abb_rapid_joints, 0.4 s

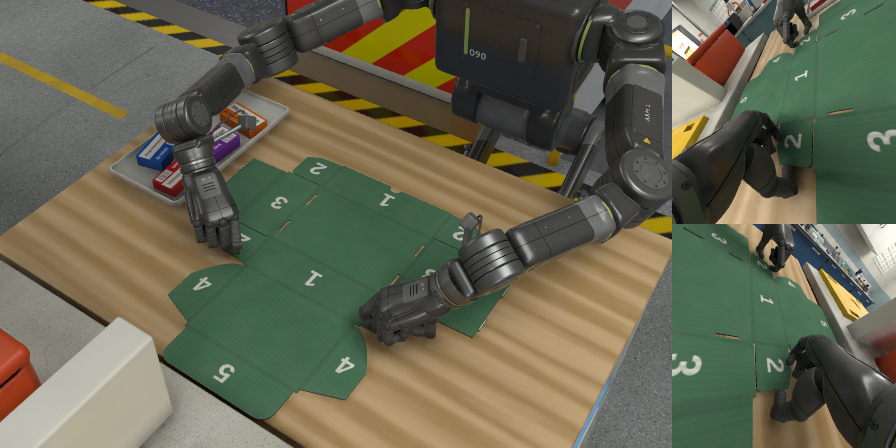R joints 84 30 -58 50 93 -70 -47, 683 -204 -1, 4 5 -100, 51 86 6, 24, tips 15 19 108, 17 72 108, 6 44 74, -10 40 66, -21 39 60. L joints 87 25 -67 52 96 -64 -41, 685 134 -2, 4 -5 -100, -50 87 -6, 24, tips 15 -19 107, 17 -73 107, 6 -44 74, -10 -40 66, -21 -39 60. Torso joints 190. Base. Camera 1329 466 953, -58 -40 -71, -56 83 0
T_ROB_R: MoveAbsJ [83.8,29.6,-58.0,50.3,93.0,-70.4,-47.5], vmax, fine, tool0;
T_ROB_R: g_MoveTo 24.3;
T_ROB_R: Set_thumb [14.6,18.7,107.7];
T_ROB_R: Set_index [16.6,72.4,107.7];
T_ROB_R: Set_middle [6.0,43.5,74.1];
T_ROB_R: Set_ring [-9.6,40.3,66.3];
T_ROB_R: Set_little [-21.5,39.1,59.7];
T_ROB_L: MoveAbsJ [87.0,25.0,-67.1,51.9,95.7,-64.5,-41.1], vmax, fine, tool0;
T_ROB_L: g_MoveTo 24.4;
T_ROB_L: Set_thumb [15.1,-18.9,107.5];
T_ROB_L: Set_index [16.7,-72.7,107.3];
T_ROB_L: Set_middle [6.0,-43.7,74.3];
T_ROB_L: Set_ring [-9.8,-40.0,66.1];
T_ROB_L: Set_little [-21.3,-39.1,59.8];
Set_torso [190.1];
Set_base [0.0,0.0,0.0];

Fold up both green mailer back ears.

T_ROB_R: MoveAbsJ [85.3,29.5,-57.9,52.0,92.6,-71.5,-44.8], vmax, fine, tool0;
T_ROB_R: g_MoveTo 11.0;
T_ROB_R: Set_thumb [18.5,21.6,107.0];
T_ROB_R: Set_index [16.7,72.8,107.6];
T_ROB_R: Set_middle [6.0,43.8,74.2];
T_ROB_R: Set_ring [-9.6,40.3,66.5];
T_ROB_R: Set_little [-21.4,39.1,59.9];
T_ROB_L: MoveAbsJ [88.6,24.7,-66.9,53.4,95.3,-65.6,-38.4], vmax, fine, tool0;
T_ROB_L: g_MoveTo 11.0;
T_ROB_L: Set_thumb [18.6,-21.4,107.0];
T_ROB_L: Set_index [16.2,-72.9,107.5];
T_ROB_L: Set_middle [6.0,-43.8,74.7];
T_ROB_L: Set_ring [-9.9,-39.7,66.0];
T_ROB_L: Set_little [-21.0,-39.0,60.0];
